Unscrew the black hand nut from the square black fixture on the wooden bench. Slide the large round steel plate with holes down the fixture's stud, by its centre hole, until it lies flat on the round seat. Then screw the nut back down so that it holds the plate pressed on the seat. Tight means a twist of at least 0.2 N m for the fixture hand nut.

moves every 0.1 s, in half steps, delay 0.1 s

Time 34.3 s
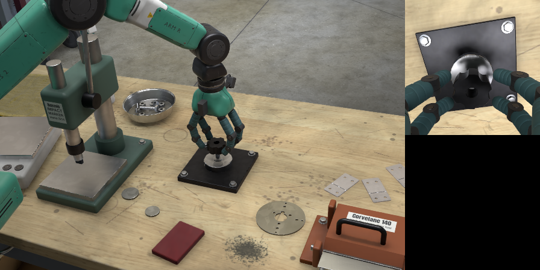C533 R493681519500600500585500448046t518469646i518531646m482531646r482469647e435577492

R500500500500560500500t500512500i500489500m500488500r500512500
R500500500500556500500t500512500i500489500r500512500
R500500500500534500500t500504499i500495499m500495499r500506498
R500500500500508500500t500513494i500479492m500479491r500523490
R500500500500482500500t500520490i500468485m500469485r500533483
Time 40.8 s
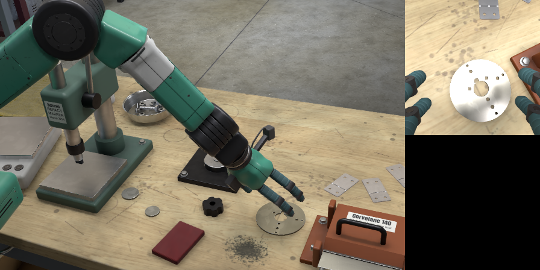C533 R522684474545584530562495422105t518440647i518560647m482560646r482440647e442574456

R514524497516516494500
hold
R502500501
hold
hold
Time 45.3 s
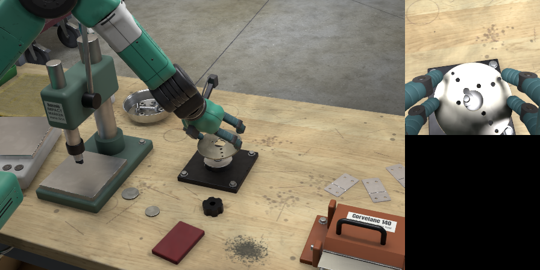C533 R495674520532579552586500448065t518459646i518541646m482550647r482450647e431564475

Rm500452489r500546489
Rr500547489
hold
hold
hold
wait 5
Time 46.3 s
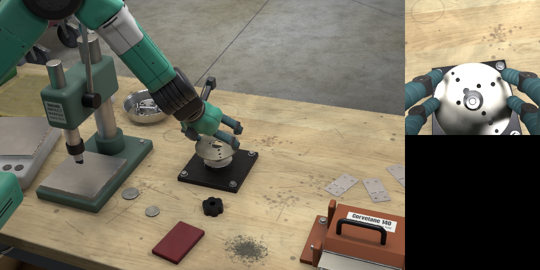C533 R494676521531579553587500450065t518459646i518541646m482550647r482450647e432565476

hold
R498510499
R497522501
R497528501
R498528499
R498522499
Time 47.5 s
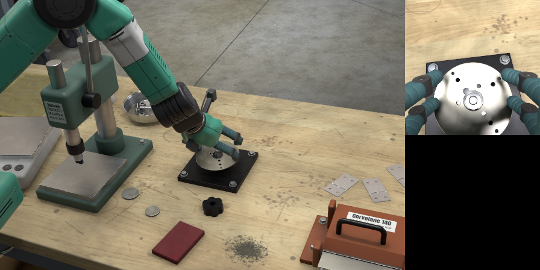C533 R493684521531579553587500450065t518459646i518541646m482550647r482450647e436570477

R498502499
R498504499
R498506499
R500506500
R500506500
R500504500
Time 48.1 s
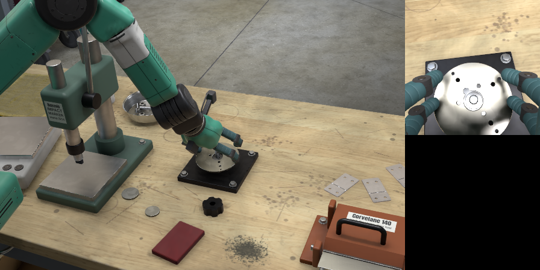C533 R493685521531579553587500450065t518459646i518541646m482550647r482450647e436571477

hold
hold
hold
Rt500496500i500504500m500456491r500544491
R501500498500498500500t500484501i500516501m500466497r500534497
Rt500476500i500527500m500477503r500522503
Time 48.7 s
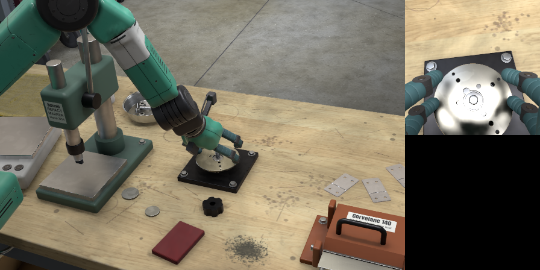C533 R493686521531579553587500450066t518459646i518541646m482550647r482450647e437571477

R500500500500498500500t500480500m500481504r500519504
Rt500487499m500485504r500515504
R500504500m500489503r500511503
Ri500501500m500493502r500507502
Rm500497500r500503500
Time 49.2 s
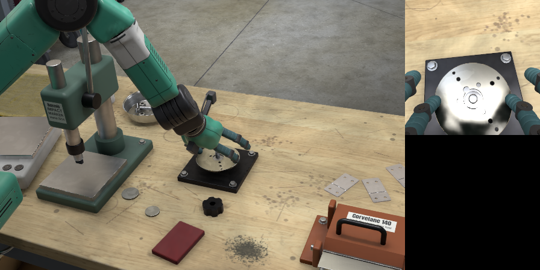C533 R493685521530579554587500451118t518433647i518567646m482549651r482451651e437571477

Rm500501499r500499499
Rm500505498r500495498
Rm500509498r500491498
Rm500512498r500488498
Rm500514497r500486497
Rm500512497r500488497
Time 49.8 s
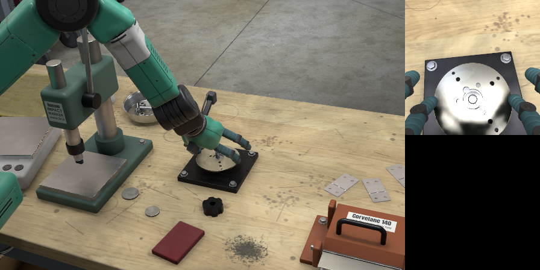C533 R493685521530579554587500451119t518432646i518568646m482555650r482445650e437571477

hold
R500488500
R500472500t500501500i500498500m500501499r500499499
R498458492494494498500t500515500i500488500m500489499r500510499
R497450479482484498500t500514500i500488500
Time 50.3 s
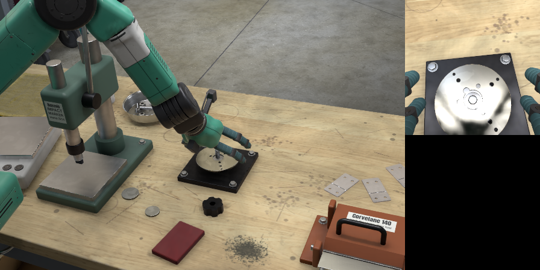C533 R493683521530579554587500451119t518432646i518567646m482567647r482433647e436570477

R495450466473476497500i500488500m500488500r500511500
R497468446466470497500t500505500i500488500m500488500r500512500
R494490427462464497500i500488500m500487500r500513500
R493506417461460499500t500504500i500488500m500488500r500512500
R491512414461458501500t500506500i500488500m500488500r500512500
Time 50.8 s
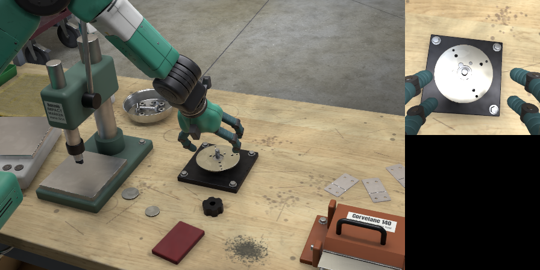C533 R492674510522589539595489473085t518448647i518549647m482548646r482451647e430562473

R489514413462458504500t500508500i500488500m500489500r500512500
R490518415462458507500t500509500i500495500m500495500r500505500
R492532424465458511500t500509500i500495500m500495500r500505500
R495546437466458512500t500511500i500497500r500503500
R498554463472464511500t500507499i500486498m500487498r500514498
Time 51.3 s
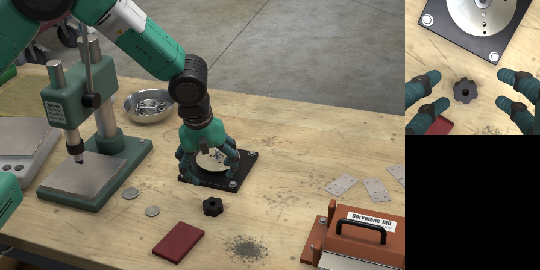C533 R489679488508599514599490513061t518459647i518536647m482536646r482464647e432563469

R499548487480472509500t500503500i500498500m500499500r500502500
R500530500490484505500t500509499i500488498m500488498r500513498
Rt500501501i500505501m500505501r500495501
R501500498498500499500
hold
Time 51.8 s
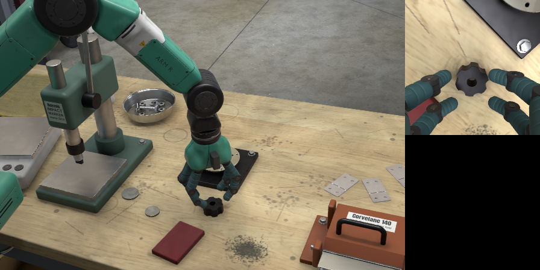C533 R489688483500600500594500534040t518470646i518526646m482526645r482474646e438571472

Rt500499500
R499508502500498500500t500502500i500499500m500499500r500501500
R497522501500494500500i500499500
R497532501500492500500
R499530502500494500500
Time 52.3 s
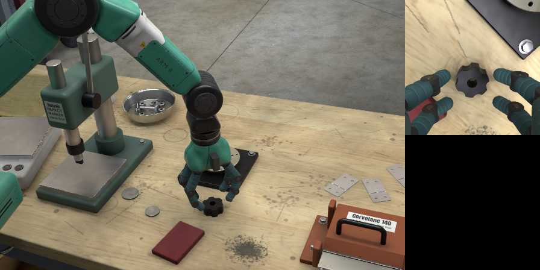C533 R488690482500600500594500535047t518468647i518532647m482532647r482468647e438572472

R500522500
R500512500500498500500
R500506500t500512500i500488500m500488500r500512500
hold
R500502500t500505500i500495500m500495500r500505500
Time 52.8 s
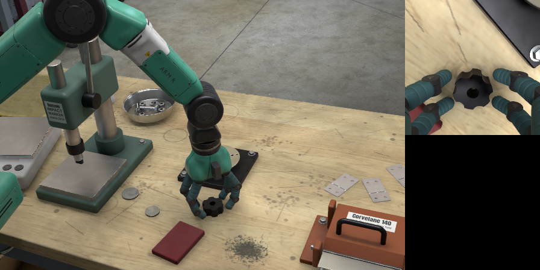C533 R488695483500600500592500538042t518471647i518530647m482529647r482471647e440575472

Rt500509497i500487496m500487496r500513496
Rt500521491i500472487m500470486r500528487
Rt500532483i500459475m500456474r500542475
Rt500532482i500461476m500456473
R500496500t499527486i500467481m500461479r500533482
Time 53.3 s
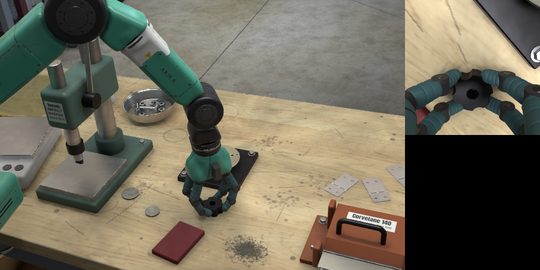C533 R488696483500600500592500539019t519481646i518516644m482520645r482483645e441575473

R500488500t499520491i500475488m500469486r500524489
R500476500500496500500
R500460500500474500500m500469485r500525488
R501446503500450500500
R501440513500434500500t499524488i500470484m500464481r500530484
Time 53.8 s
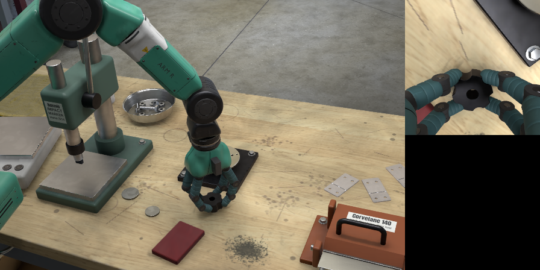C533 R488691483500600500589500545019t520481645i518516644m482520645r482483645e439572472

R501444524500428500500t499527486i500466480m500460477r500534481
R504454538500426500500t498530484i500463477m500457474r500537478
R505466548500428500500
R507478556500428500500t498529484
R506490561499428502500i501464478m501458475r501536479
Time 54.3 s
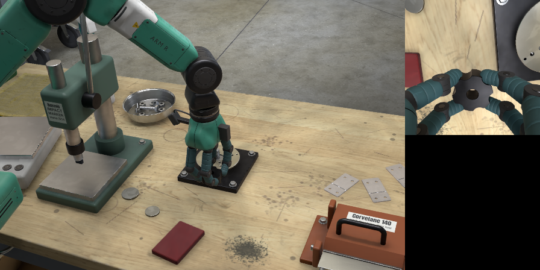C533 R489678490501600500546500589018t519482645i518516644m482520645r482484644e433566475

R506496561499428502500
R508498562500428500500t499528485i501465479r501535480
R506498561503428499500
R505500563502428501500
R508502562500428500500
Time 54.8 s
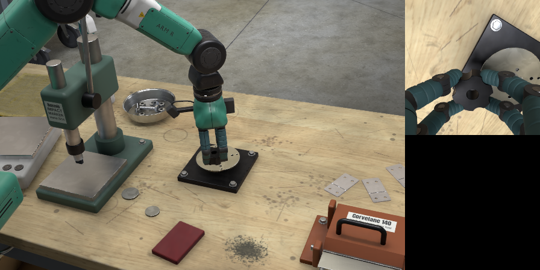C533 R491677505500600500484500599018t519482645i518516644m482520645r482484644e434570483

R506506561500428500500
R505510548501438498500
R503516533500452500500
R502510515500472500500
R501504506
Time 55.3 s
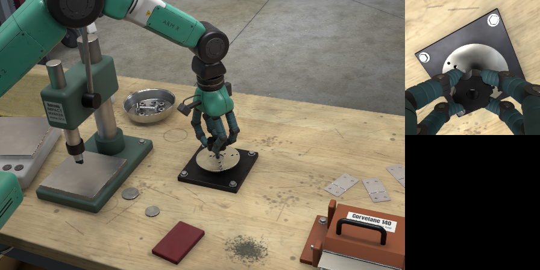C533 R492679519500600500433500574018t520482645i518516644m482520645r482484644e435576491

R500498500501498498500i501465479m501459475r501535480
hold
hold
R498504499i501465479m501459475r501535480
R499508497i501464479m501459475r501535480
